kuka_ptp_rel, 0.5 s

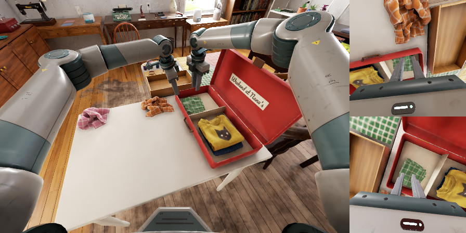R joints 105 13 -120 63 -71 73 103, 775 -123 131, 9 -6 -99, -85 -53 -4, 26. L joints 91 15 -92 73 92 -73 -17, 741 -8 127, 14 -23 -96, 96 28 7, 27. Torso joints 643. Base. Head 0 48. Camera 136 0 586, 66 0 -75, 0 -100 0

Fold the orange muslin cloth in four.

R: PTP_REL {A1 -0.08, A2 -1.13, A3 1.77, A4 1.49, A5 0.45, A6 1.02, A7 -16.97}
R: GRIP(29.8)
L: PTP_REL {A1 1.68, A2 5.26, A3 -1.80, A4 5.53, A5 1.51, A6 -3.45, A7 -2.99}
L: GRIP(29.7)
SET_torso({t1 -1.7})
